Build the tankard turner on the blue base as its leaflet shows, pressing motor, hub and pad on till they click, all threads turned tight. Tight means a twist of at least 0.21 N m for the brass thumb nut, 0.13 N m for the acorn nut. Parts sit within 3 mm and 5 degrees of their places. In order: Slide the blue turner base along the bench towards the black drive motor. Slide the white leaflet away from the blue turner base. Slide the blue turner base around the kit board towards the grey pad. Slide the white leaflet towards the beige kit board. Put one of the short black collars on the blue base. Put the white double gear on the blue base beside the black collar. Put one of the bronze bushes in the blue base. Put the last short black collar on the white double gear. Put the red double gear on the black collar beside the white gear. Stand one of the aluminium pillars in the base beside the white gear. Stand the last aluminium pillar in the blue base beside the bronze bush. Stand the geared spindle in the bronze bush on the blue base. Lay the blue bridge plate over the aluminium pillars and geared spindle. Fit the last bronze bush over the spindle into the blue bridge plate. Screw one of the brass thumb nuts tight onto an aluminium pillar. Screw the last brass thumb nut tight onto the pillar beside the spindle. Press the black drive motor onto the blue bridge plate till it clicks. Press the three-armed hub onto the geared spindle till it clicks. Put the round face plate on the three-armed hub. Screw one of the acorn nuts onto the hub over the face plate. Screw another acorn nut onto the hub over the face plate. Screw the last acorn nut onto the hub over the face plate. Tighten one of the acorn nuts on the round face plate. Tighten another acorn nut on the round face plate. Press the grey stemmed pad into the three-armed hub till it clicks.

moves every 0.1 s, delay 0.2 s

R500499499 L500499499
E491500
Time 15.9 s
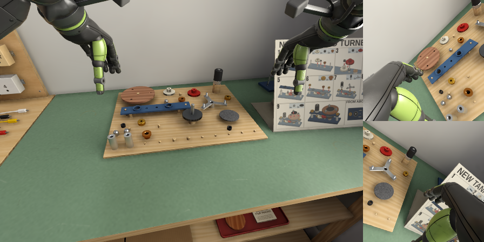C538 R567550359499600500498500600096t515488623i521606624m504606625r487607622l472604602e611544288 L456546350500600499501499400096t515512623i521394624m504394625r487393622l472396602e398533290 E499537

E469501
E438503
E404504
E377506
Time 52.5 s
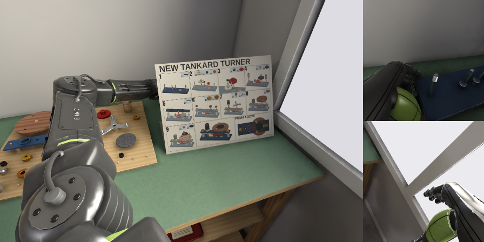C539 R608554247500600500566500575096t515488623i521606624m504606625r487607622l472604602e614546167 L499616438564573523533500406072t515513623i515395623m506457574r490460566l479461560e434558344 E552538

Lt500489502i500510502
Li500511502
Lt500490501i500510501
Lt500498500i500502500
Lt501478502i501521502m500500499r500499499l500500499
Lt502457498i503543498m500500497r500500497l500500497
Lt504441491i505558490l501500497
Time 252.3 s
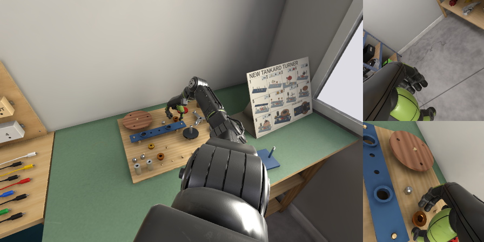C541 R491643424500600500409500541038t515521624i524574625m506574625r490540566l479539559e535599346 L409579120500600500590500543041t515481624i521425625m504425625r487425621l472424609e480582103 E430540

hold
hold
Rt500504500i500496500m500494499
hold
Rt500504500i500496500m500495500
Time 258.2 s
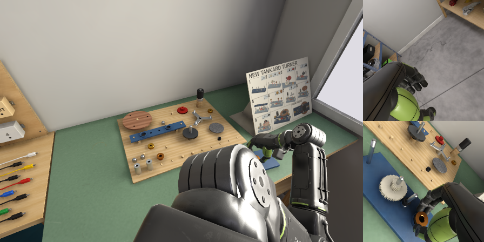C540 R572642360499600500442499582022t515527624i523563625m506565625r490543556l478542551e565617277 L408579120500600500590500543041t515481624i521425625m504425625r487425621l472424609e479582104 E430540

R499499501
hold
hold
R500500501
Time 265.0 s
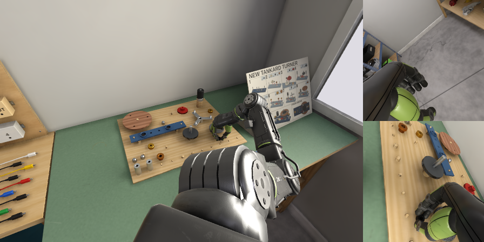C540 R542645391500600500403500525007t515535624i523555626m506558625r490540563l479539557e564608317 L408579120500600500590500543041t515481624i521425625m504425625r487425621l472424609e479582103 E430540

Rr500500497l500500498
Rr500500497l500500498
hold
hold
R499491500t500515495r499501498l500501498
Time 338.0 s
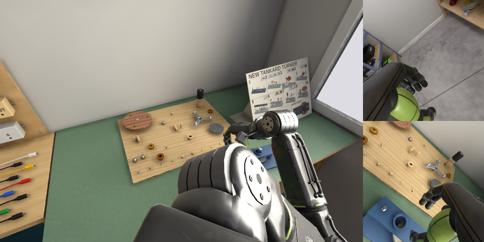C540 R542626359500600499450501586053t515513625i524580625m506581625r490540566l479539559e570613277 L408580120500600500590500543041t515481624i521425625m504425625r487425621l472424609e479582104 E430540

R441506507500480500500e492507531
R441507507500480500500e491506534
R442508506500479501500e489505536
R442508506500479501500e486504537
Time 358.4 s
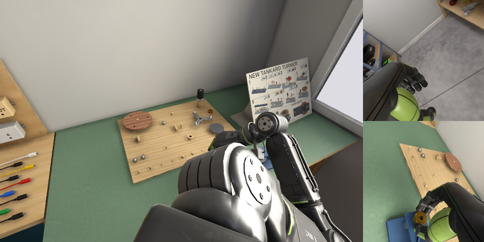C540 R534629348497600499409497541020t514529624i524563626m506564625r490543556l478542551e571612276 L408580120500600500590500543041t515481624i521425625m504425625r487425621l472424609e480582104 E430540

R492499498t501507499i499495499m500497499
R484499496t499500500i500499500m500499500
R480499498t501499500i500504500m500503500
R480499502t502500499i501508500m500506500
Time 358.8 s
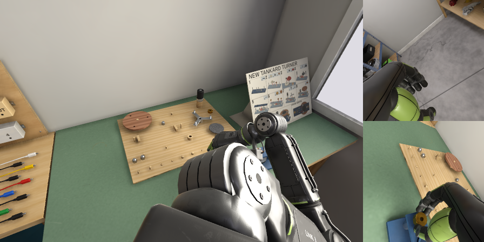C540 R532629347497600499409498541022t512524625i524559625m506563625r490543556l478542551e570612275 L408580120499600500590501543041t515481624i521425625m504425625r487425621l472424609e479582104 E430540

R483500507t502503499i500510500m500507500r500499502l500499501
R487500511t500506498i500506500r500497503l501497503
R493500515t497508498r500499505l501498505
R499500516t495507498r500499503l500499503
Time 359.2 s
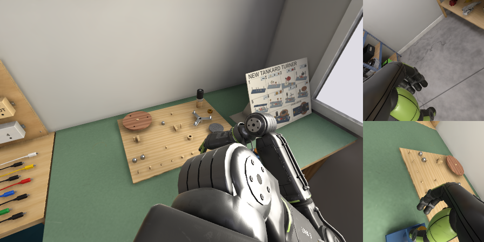C540 R525629349497600499409498542036t519518625i524570625m506569625r490542557l478541552e570613279 L408580121500600500590500543041t515481624i521425625m504425625r487425621l472424609e479582104 E430540

R505500515t490508499r500501505l500500502
R509500514t488505500r500499505l500500502
R513500509t487498501r500499505
R514501502t490494501
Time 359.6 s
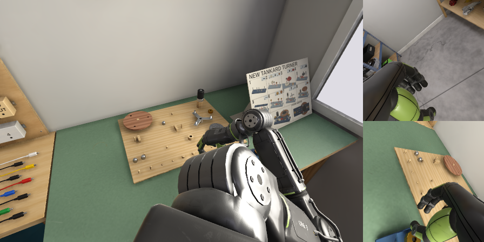C540 R527629353496600499409497542024t518531622i524570625m506570625r490541563l478539556e571613283 L409580121500600500590500543041t515481624i521425625m504425625r487425621l472424609e480582104 E430540

R512500496t492490502l500500502e500500492
R509500492t497491501
R504500489t501492501
R499500488t504495501l501500501
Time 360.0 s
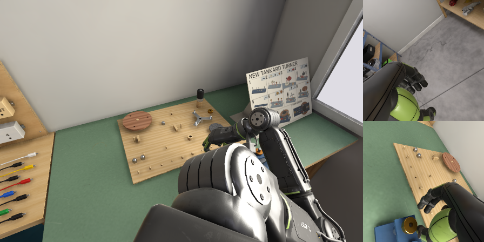C540 R531629352496600499409497541031t507524624i524570625m506570625r490540566l478539558e570612280 L409580120499600500590501543041t515481624i521425625m504425625r487425621l472424609e480582104 E430540

R494500490t505497501
R491500492t506500501
R488500496t507503500l500500501
R486500501t506506500
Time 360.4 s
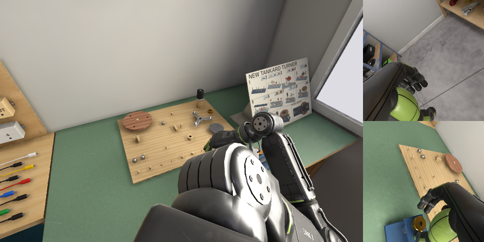C540 R530629347497600499409497541039t511516625i524570625m506570625r490540566l479539559e570613276 L408580120500600500590500543041t515481624i521425625m504425625r487425621l472424609e479582104 E430540

R487499506t504508499
R489499510t501510499
R493500514t498512499
R498500516t495511499
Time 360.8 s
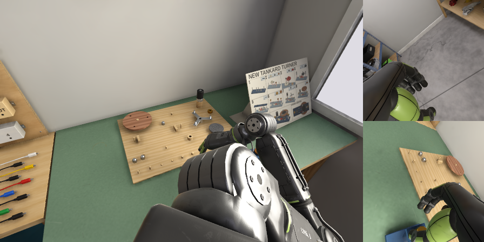C540 R526629348497600499409498541039t521517625i524570625m506570625r490540566l479539560e569614279 L408580120500600500590500543041t515481624i521425625m504425625r487425621l472424609e479582104 E430540

R504500516t491509499
R509500514t489504499
R513500508t489498499
R514500502t493495500
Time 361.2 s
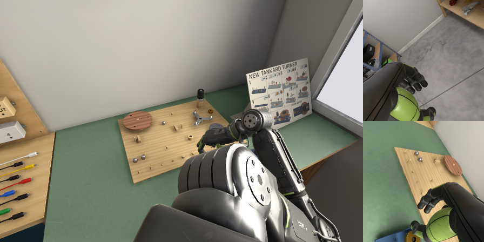C540 R527629353496600499409497541024t517531623i524570625m506570625r490540566l479539560e570613283 L409580120500600500590500543041t515481624i521425625m504425625r487425621l472424609e480582104 E430540

R512500496t496492501
R509500492t499490502
R504500489t501491502
R499501487t504492502
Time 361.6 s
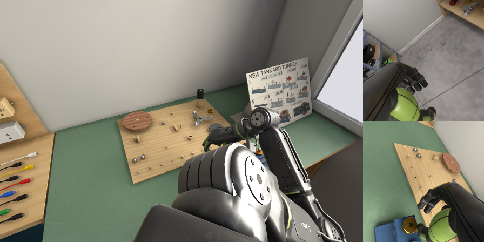C540 R532629352497600499409497541027t508528623i524570625m506570625r490540566l479539560e571612280 L409580120499600500590501543041t515481624i521425625m504425625r487425621l472424609e480582104 E430540

R494500489t506496501
R490500492t507499500
R487500496t507502500e494506498
R486500500t506505500
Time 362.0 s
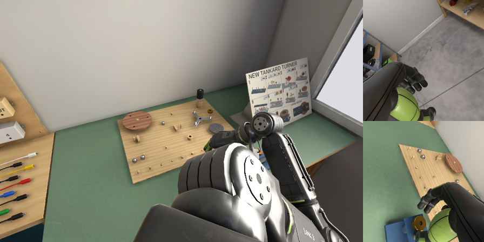C540 R530630348497600499409497541039t512516625i524570625m506570625r490540566l479539560e570613276 L408580120499600500590501543041t515481624i521425625m504425625r487425621l472424609e479582104 E430540

R488500506t503507499
R490500511t500508499
R494500514t497508499
R500500515t495506499
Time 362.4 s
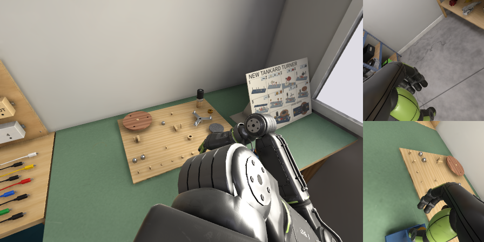C540 R525630349497600499409497541035t521520624i524570625m506570625r490540566l479539560e569614279 L408580120500600500590500543041t515481624i521425625m504425625r487425621l472424609e480582104 E430540

R505499515t491506499
R509499513t489502500
R513500508t489497501
R515501503t491493501
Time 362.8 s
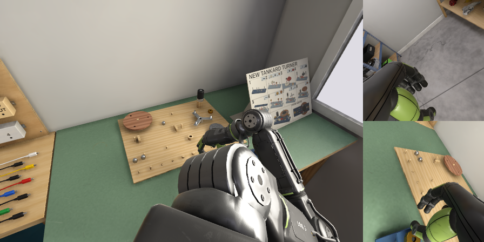C540 R526629353496600499409497541024t519531623i524570625m506570625r490540566l479539560e570614283 L409580120500600500590500543041t515481624i521425625m504425625r487425621l472424609e480582104 E430540

R513501496t493489502
R510500492t497487502
R505500489t501489502
R501500488t504492501
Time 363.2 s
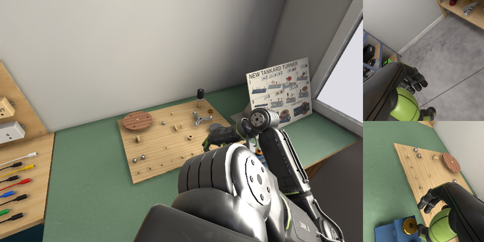C540 R531629352496600499409497541029t508526623i524570625m506570625r490540566l479539560e570613280 L409580120499600500590501543041t515481624i521425625m504425625r487425621l472424609e480582104 E430540

R499500493t505496501
Rt505499500
R499500501t505501500
Rt503504500
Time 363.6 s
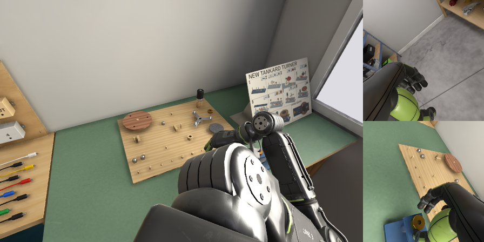C540 R532630349497600499409497541038t512517625i524570625m506570625r490540566l479539560e570613277 L408580120500600500590500543041t515481624i521425625m504425625r487425621l472424609e480582104 E430540

R499500500t502506500
R495500497t501506500
R491500495t501506499
R487499497t502507499
R485499500t502509499
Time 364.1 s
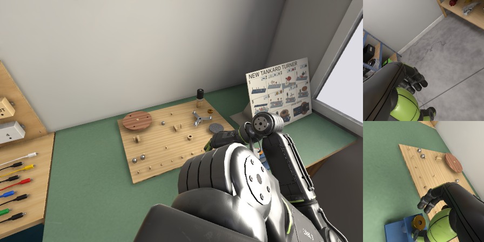C540 R531630348497600499409498541037t514518625i524570625m506570625r490540566l479539560e569613276 L408580120499600500590501543041t515481624i521425625m504425625r487425621l472424609e479582104 E430540

R486499506t501511499
R489500511t499511498
R493500514t496510498
R499500516t494507498
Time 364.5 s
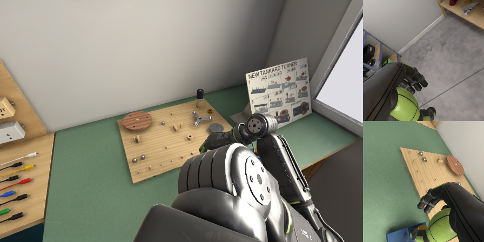C540 R526629348497600499409498541034t520521625i524570625m506570625r490540566l479539560e569614279 L408580120500600500590500543041t515481624i521425625m504425625r487425621l472424609e479582104 E430540

R505500515t492504499
R509500512t492500500
R511500506t494496501
R512500501t496493501
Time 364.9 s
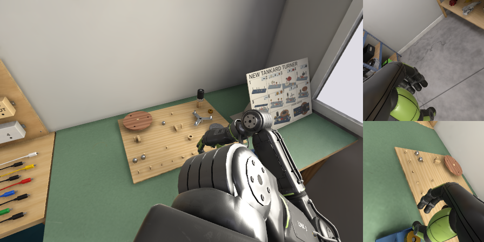C540 R526630353496600499409497541023t516532622i524570625m506570625r490540566l479539560e570613283 L409580120500600500590500543041t515481624i521425625m504425625r487425621l472424609e480582104 E430540

R511500496t499492502e500500493
R508500492t501491502
R504500489t503490502
R500500487t506491501
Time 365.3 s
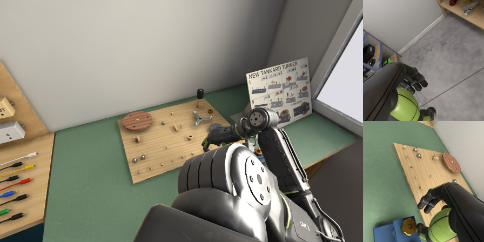C540 R531629353497600499409497541026t509529623i524570625m506570625r490540566l479539560e570613281 L409580120500600500590500543041t515481624i521425625m504425625r487425621l472424609e480582104 E430540

R494500488t508495501
R489499491t507499500
R487500496t505502500
R487500501t503504500
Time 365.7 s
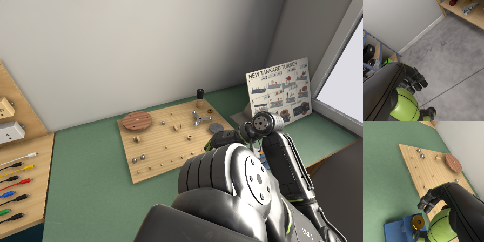C540 R531630348497600499409497541038t514517625i524570625m506570625r490540566l479539560e569613276 L408580120499600500590501543041t515481624i521425625m504425625r487425621l472424609e479582104 E430540

R488500506t501506500
R490500510t499506500
R495500513t496507499
R499500515t494506499
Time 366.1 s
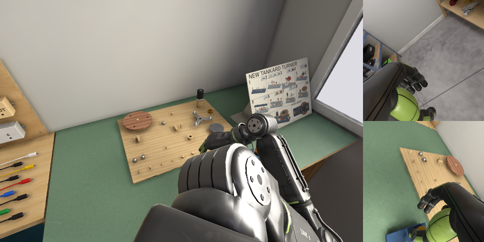C540 R526629348497600499409497541036t520519625i524570625m506570625r490540566l479539560e569614279 L408580120500600500590500543041t515481624i521425625m504425625r487425621l472424609e480582104 E430540

R504500515t491507499
R509500514t489505499
R514500509t486498500
R515500502t489494500
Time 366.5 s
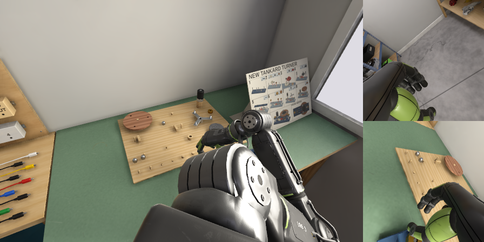C540 R526630353496600499409497542026t522530623i524570625m506570625r490540566l479539560e570614284 L409580121500600500590500543041t515481624i521425625m504425625r487425621l472424609e480582104 E430540

R514500496t491490501
R510500491t496490501
R504500489t501492501
R499500488t503494501
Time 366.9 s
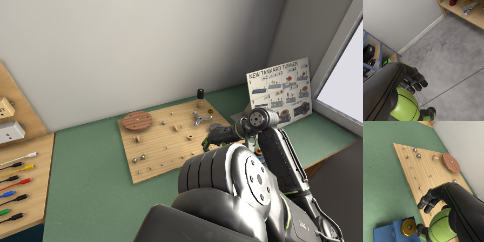C540 R531630353496600499409497541029t508526623i524570625m506570625r490540566l479539560e570612280 L409580120499600500590501543041t515481624i521425625m504425625r487425621l472424609e480582103 E430540

R494500490t505497501
R491500492t506500501
R488500496t506503501e495505499
R487500501t505506500
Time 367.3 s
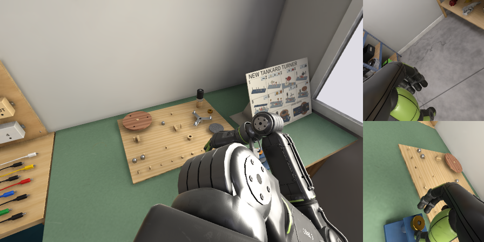C540 R531630348497600499409497541039t510516624i524570625m506570625r490540566l479539560e570613276 L408580120500600500590500543041t515481624i521425625m504425625r487425621l472424609e479582104 E430540

R487499506t503508500
R489499510t501510499
R493500514t499512499
R498500516t496512498
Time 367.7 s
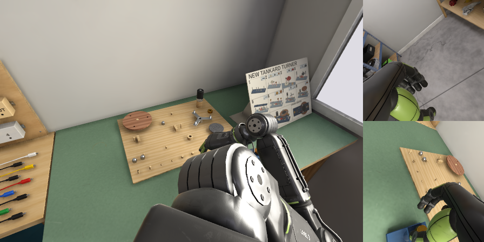C540 R526629348497600499409498541040t519515625i524570625m506570625r490540566l479539560e568614279 L408580120500600500590500543041t515481624i521425625m504425625r487425621l472424609e479582104 E430540

R504500516t492509499
R509500514t489505499
R513500509t489499500
R514500502t492495500
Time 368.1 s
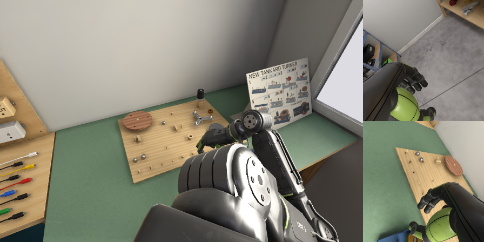C540 R526629353496600499409497542025t519530623i524570625m506570625r490540566l479539560e569614284 L409580121500600500590500543041t515481624i521425625m504425625r487425621l472424609e480582104 E430540

R513500496t494491501
R510500492t498489502
R508500488t502490502
R507500485t505492502
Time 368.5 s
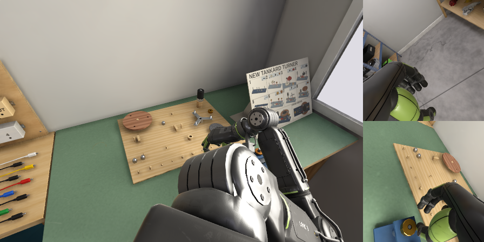C540 R531629353496600499409497541026t509529623i524570625m506570625r490540566l479539560e570613280 L409580120499600500590501543041t515481624i521425625m504425625r487425621l472424609e480582104 E430540

R503500490t506495501
Rt504501500
Rt502503500
Rt501504500
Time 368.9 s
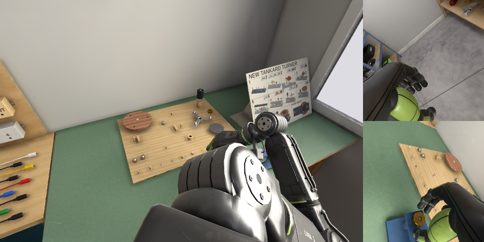C540 R534629348497600499409497541036t514520625i524570625m506570625r490540566l479539560e570612276 L408580120500600500590500543041t515481624i521425625m504425625r487425621l472424609e479582104 E430540

hold
R500500501
R496500499
R489500496
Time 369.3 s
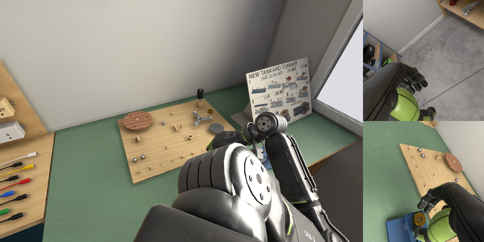C540 R534629348497600499409497541032t515524625i524570625m506570625r490540566l479539560e570612276 L408580120500600500590500543041t515481624i521425625m504425625r487425621l472424609e479582104 E430540

R484500497
R483499501
R485499506t500504499
R488499510t499507498e495505511
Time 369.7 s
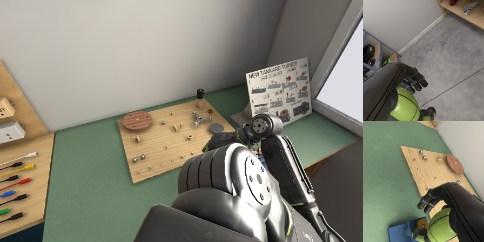C540 R528629347497600499409498541037t516518625i524570625m506570625r490540566l479539560e569613276 L408580120500600500590500543041t515481624i521425625m504425625r487425621l472424609e479582104 E430540

R491500513t497509498e496504513
R496500516t494509498
R502500516t491507499
R508500515t489503499
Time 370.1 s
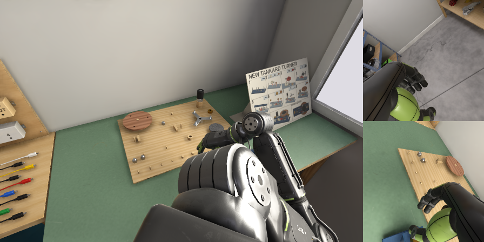C540 R525630350497600498409498541030t523525624i524570625m506570625r490540566l479539560e568615282 L408580121500600500590500543041t515481624i521425625m504425625r487425621l472424609e480582104 E430540

R511500509t492499500
R512500503t495495501
R511499498t499494501
R510499494t502494501
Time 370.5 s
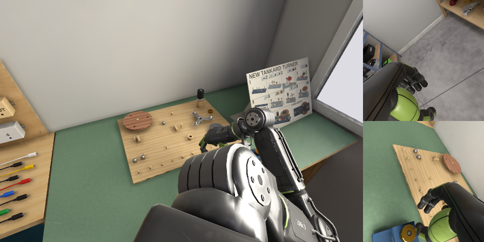C541 R529630354496600499409497541025t510530623i524570625m506570625r490540566l479539560e569614283 L409580120500600500590501543041t515481624i521425625m504425625r487425621l472424609e480582103 E430540

R508500490t503494501
R507501486t505494502
R505501487t506496502
Rt506498501
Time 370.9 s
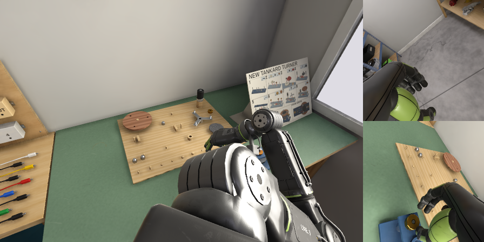C540 R533630350497600499409497541032t511523624i524570625m506570625r490540566l479539560e570613278 L408580120500600500590501543041t515481624i521425625m504425625r487425621l472424609e480582104 E430540

Rt502501500
Rt500502499
hold
hold
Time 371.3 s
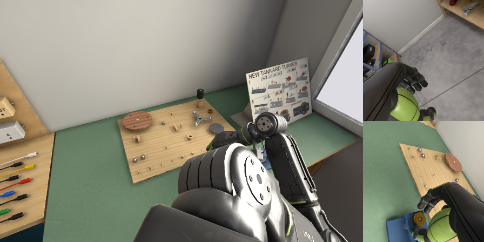C540 R534630348497600499409497541033t516522625i524570625m506570625r490540566l479539560e570613276 L408580120500600500590500543041t515481624i521425625m504425625r487425621l472424609e480582104 E430540

R493499497
R486499495
R483500498
R484500503t500503500
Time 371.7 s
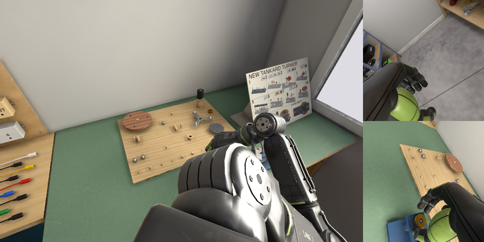C540 R531629347497600499409498541034t515521624i524570625m506570625r490540566l479539560e569613276 L408580120500600500590500543041t515481624i521425625m504425625r487425621l472424609e479582104 E430540

R486500508
R489500512t499508500
R493501515t497510499
R499501516t494509499
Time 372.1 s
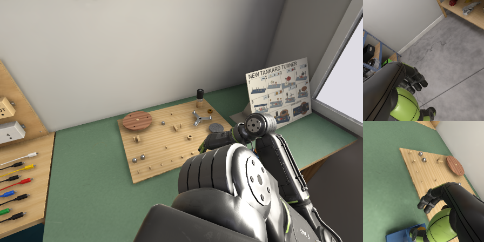C540 R525629349497600499409498541036t520519625i524570625m506570625r490540566l479539560e568614280 L408580120500600500590500543041t515481624i521425625m504425625r487425621l472424609e479582104 E430540

R505501516t490507499
R509500513t489501499
R512500506t493498500
R513500501t496496500e500500497
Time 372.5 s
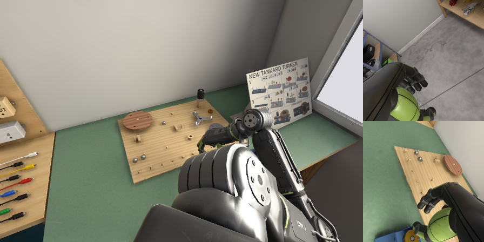C540 R527630353497600499409497541024t514531623i524570625m506570625r490540566l479539560e569614283 L409580120500600500590500543041t515481624i521425625m504425625r487425621l472424609e480582104 E430540

R510499496t500495501
R508499492t503493501
R507500488t504494501
R507501485t506493501
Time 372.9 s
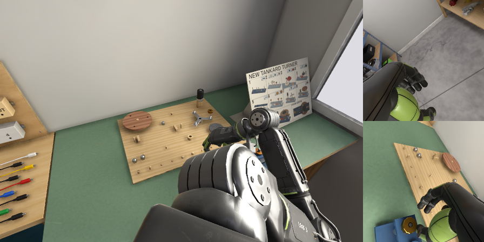C540 R531629352496600499409497541027t509528623i524570625m506570625r490540566l479539560e569614281 L408580120500600500590500543041t515481624i521425625m504425625r487425621l472424609e480582104 E430540

R504501489t507495502
Rt505498501
Rt501501500
Rt500502499
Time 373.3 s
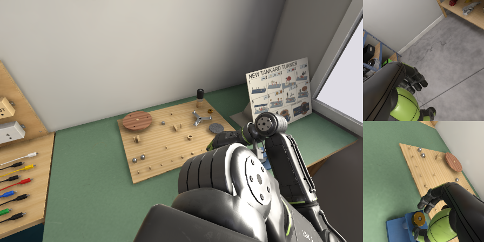C540 R534629348497600499409497541034t516521625i524570625m506570625r490540566l479539560e569613276 L408580120500600500590500543041t515481624i521425625m504425625r487425621l472424609e479582104 E430540

hold
Rt499501500
R500500501500495500500t499500500m501501500
R500500501500486500500
